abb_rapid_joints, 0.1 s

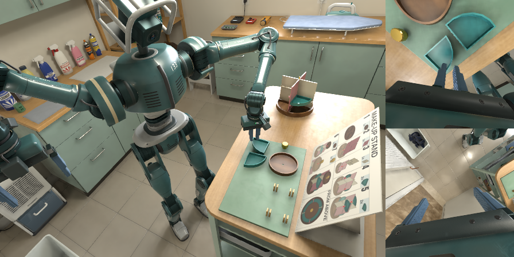R joints 13 134 -8 98 133 -92 1, 321 -467 1273, 0 0 -100, 0 100 0, 110. L joints 100 63 -125 125 -102 66 31, 346 267 928, 0 1 -100, -53 -85 0, 17. Torso joints 473. Base. Camera 822 -325 1667, -65 39 -65, 61 78 -14
T_ROB_R: MoveAbsJ [13.1,133.6,-7.9,98.4,133.0,-91.6,0.7], vmax, fine, tool0;
T_ROB_R: g_MoveTo 110.0;
T_ROB_L: MoveAbsJ [99.7,63.4,-125.3,124.7,-102.4,66.0,30.7], vmax, fine, tool0;
T_ROB_L: g_MoveTo 17.0;
Set_torso [473.4];
Set_base [0.0,0.0,0.0];

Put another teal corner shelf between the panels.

T_ROB_L: MoveAbsJ [98.4,62.4,-125.4,124.2,-103.5,64.9,31.6], vmax, fine, tool0;
